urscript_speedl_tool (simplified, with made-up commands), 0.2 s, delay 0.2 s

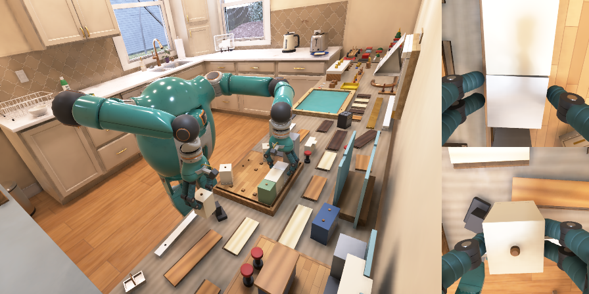R -121 475 518, 0 100 0, -58 0 -81, 43, tips 0 -30 145, 12 29 146, -12 29 146. L 162 552 722, 0 100 0, -81 0 59, 58, tips 0 38 145, 12 -37 147, -12 -37 146. Base. Camera 639, -7 51 86, 99 13 0

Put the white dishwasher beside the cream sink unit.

right: speedl(in_tool([0.000, 0.000, 0.000, 0.00, 0.00, 0.00]), a=5)
right: rq_move(200)
right: set_thumb([0.000, 0.000, 0.000])
right: set_index([0.000, 0.000, 0.000])
right: set_middle([0.000, 0.000, 0.000])
left: speedl(in_tool([-0.004, 0.005, -0.180, 0.00, 0.01, -0.13]), a=5)
left: rq_move(117)
left: set_thumb([0.000, 0.005, 0.000])
left: set_index([0.000, -0.005, 0.000])
left: set_middle([0.000, -0.005, 0.000])
set_base([0.000, 0.000, 0.00])
